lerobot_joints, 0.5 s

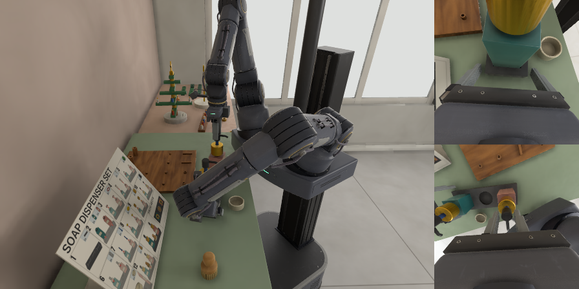R joints -43 12 -12 127 -19 53 90, 295 -97 205, 0 0 -100, -72 -69 0, 33. L joints 10 65 17 80 -6 63 -125, 447 59 25, -45 -46 -76, -71 70 0, 110. Torso joints 520. Base. Camera 768 644 672, -47 -73 -50, -84 54 0
{"right_j1.pos": -42.8, "right_j2.pos": 12.2, "right_j3.pos": -11.8, "right_j4.pos": 127.3, "right_j5.pos": -18.6, "right_j6.pos": 52.6, "right_j7.pos": 89.9, "right_grip.pos": 30, "left_j1.pos": 9.9, "left_j2.pos": 65.1, "left_j3.pos": 16.9, "left_j4.pos": 80.3, "left_j5.pos": -5.6, "left_j6.pos": 63.2, "left_j7.pos": -124.9, "left_grip.pos": 100, "t1.pos": 519.7, "forward.pos": 0.0, "left.pos": 0.0, "turn_left.pos": 0.0}

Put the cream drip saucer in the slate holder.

{"right_j1.pos": -42.6, "right_j2.pos": 4.4, "right_j3.pos": -11.8, "right_j4.pos": 123.7, "right_j5.pos": -18.3, "right_j6.pos": 63.4, "right_j7.pos": 86.7, "right_grip.pos": 30, "left_j1.pos": 9.9, "left_j2.pos": 60.1, "left_j3.pos": 17.8, "left_j4.pos": 76.8, "left_j5.pos": -5.6, "left_j6.pos": 71.3, "left_j7.pos": -124.6, "left_grip.pos": 100, "t1.pos": 519.8, "forward.pos": 0.0, "left.pos": 0.0, "turn_left.pos": 0.0}
